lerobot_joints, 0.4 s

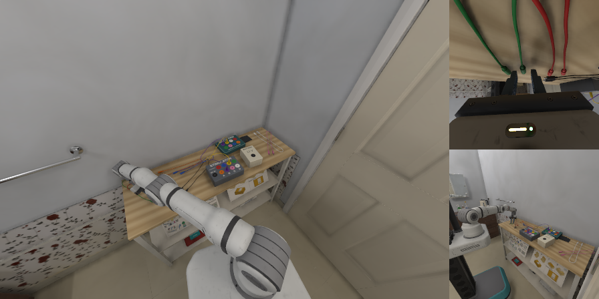R joints -39 90 23 -9 112 -11, 547 355 24, -45 -54 -71, 77 -64 0, 28. Torso joints 536. Base. Head -18 43. Camera 3 124 793, 69 -23 -68, -31 -95 0
{"j1.pos": -39.0, "j2.pos": 89.8, "j3.pos": 22.8, "j4.pos": -8.6, "j5.pos": 111.6, "j6.pos": -11.4, "grip.pos": 25, "t1.pos": 536.1, "forward.pos": 0.0, "left.pos": 0.0, "turn_left.pos": 0.0, "pan.pos": -18.2, "tilt.pos": 43.2}

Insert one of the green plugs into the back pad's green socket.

{"j1.pos": -39.1, "j2.pos": 91.9, "j3.pos": 19.9, "j4.pos": -8.7, "j5.pos": 112.4, "j6.pos": -11.5, "grip.pos": 25, "t1.pos": 536.1, "forward.pos": 0.0, "left.pos": 0.0, "turn_left.pos": 0.0, "pan.pos": -18.2, "tilt.pos": 43.2}
